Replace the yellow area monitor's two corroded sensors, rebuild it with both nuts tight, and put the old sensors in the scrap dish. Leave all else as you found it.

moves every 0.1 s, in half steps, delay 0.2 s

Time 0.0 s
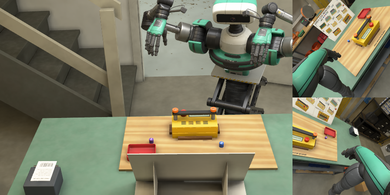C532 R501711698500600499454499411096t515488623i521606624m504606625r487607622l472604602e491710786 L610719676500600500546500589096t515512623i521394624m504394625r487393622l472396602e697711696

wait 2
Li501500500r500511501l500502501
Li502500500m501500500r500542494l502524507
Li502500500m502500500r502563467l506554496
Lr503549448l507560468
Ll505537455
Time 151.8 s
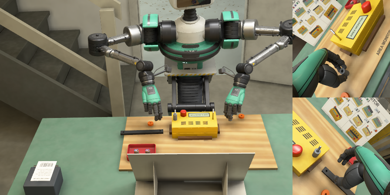C532 R487766634501600500513500401038t515520624i524573625m506573626r490540565l478539559e423712720 L577772647500600500553500585009t515467624i524442625m506443625r490460561l479461555e659704714

R459546498501514501500 L437410461r500499497l500499498
R480530500 L431420458t501490497
R494516500499502501500 L435440460t501489497m500505498l500499499
L447462465i498506498r500499499
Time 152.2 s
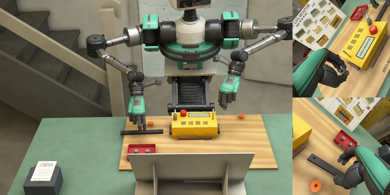C532 R475777634501600500497500400038t515520624i524573625m506573626r490540566l479540559e422715723 L566753639500600500553500585009t515466624i524442625m506443625r490459558l479460552e649695705

L468490478t502488497i498507498l500499499
L485508490r499499499
L496512496t502487496r499499499
Li498508497m500506497r500498499
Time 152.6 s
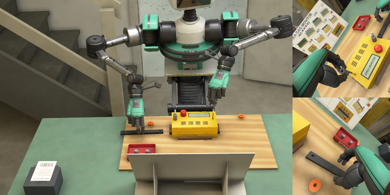C532 R474778634500600500497500400038t515520624i524573625m506573626r490540566l479540559e422715723 L557747633501600500553499585009t515466624i524442625m506443625r490458556l478459551e642692699

hold
hold
R501510499t500505500i500495500m500495500 L500500503500500506500t501485495i499509497
R501520499 L501502504500500508500m500507497
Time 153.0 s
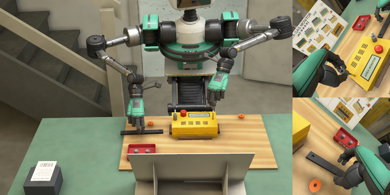C532 R475778634500600500497500400038t515520624i524573625m506573626r490540566l479540559e422715723 L557748633500600500553500585009t515466624i523442625m506443625r490457555l478458551e642692698

R503522500i500495500m500494500 L501504504
R501518501t500504500i500495500m500494500 L501504501
R499510501i500495500m500494500 L500504500
Rt500504500i500494500m500494500 L499504499
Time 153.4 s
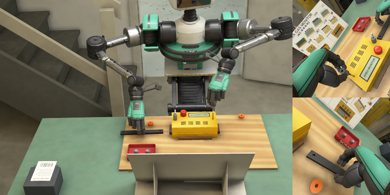C532 R475782633500600500497500400028t515525624i524568625m506567626r490540566l479540559e422717722 L557748633496600500553502585008t515466624i524443625m506443625r490456555l478458551e643694699

Rt500504500i500494500m500494500 L499504499
Rt500505500i500494500m500500499 L500506500e499494501
Rt500502500i499498500m500498499e500494500 L500508500
R500504500t500508498i499497499m500496498r500500499 L500510500t502485495i497509496
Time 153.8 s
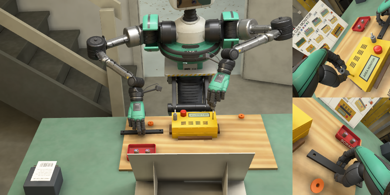C532 R475782633500600500497500400020t515526625i524561626m506561626r490540566l479540559e422717722 L557750633497600500553502585008t515466624i524443625m506443625r490456555l478458551e643693699

Rt501514496i498494497m500492497r500500497l500500497 L500520500
R500502500t501520494i499492497m499492497 L500528500
R499496499r500500497 L499532499
R499488499500500500500i499492497m499492497r500500497l501500498 L499532499
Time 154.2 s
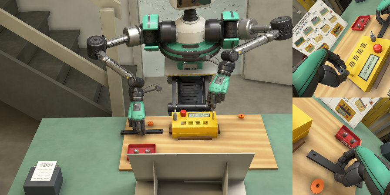C532 R475782634500600500497500400018t515527625i523560625m507560625r490540564l479540558e422716722 L557753633497600500553502585008t515466624i523442625m506443625r490456555l478458551e643694699

R500480500l501501498 L500530500
R501476501t502518495r500500497l500501498 L501526501
R500482503 L501520501
R500492500r500500497l500500498 L500514500
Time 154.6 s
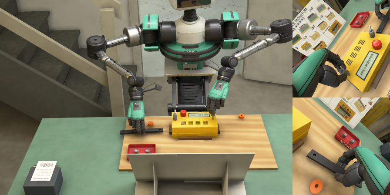C532 R475780633500600500497500400017t515528624i524560625m506560625r491540561l479540555e422715723 L556760633497600500554502584008t515466624i523442625m506443625r490456555l478458551e643697698

L500510500
Rr499501498l500501498 L500508500
hold
hold
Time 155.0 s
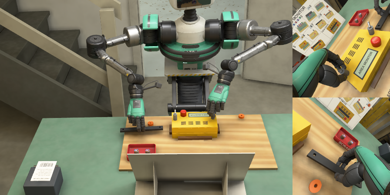C532 R475778633500600500497500400017t515528624i524560625m506560625r491540558l479540553e422715723 L557763633496600500553502584008t515466624i523442625m506443625r490456555l478458551e643698697

Rr500502499l500501499 L500500500
hold
R500496500 Lt501488496i499507498m500505498
R500478500 Lt500496499i500502499m500502499
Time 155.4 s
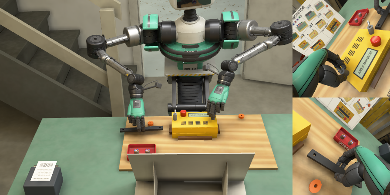C532 R475778633500600500497500400017t515528624i524560625m506560625r490542556l478542551e422715723 L556763633496600500553502584008t515466624i523442625m506443625r490456555l478458551e643698697

R499452501 L501498501t500501500i500499500m500499500
R499418501 L501496501t500501500m500499500
R504392501e500466503 Lt500502500i499498500m500498500
R528388503 L500496500t500502500i500498500m500497500
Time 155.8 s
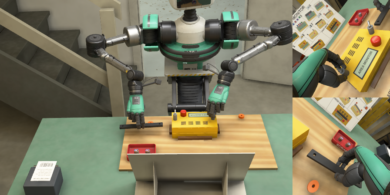C532 R475768633500600500497500400017t515528624i524560625m506560625r490542556l478542551e421713724 L557763633496600500553502584012t515468624i524441625m506442625r490456555l478458551e643698697

R558402502 L500494500t500505500i500494500m500492500r500501501l500501501
R593438501503500500500 L500480500t500510500i500489500m500487500r500501502
R619472501e555470430 L501464501t500513500i500486500m500486500r500502506l500501504
R631490503e567474423 L501452501t500509500r500501504
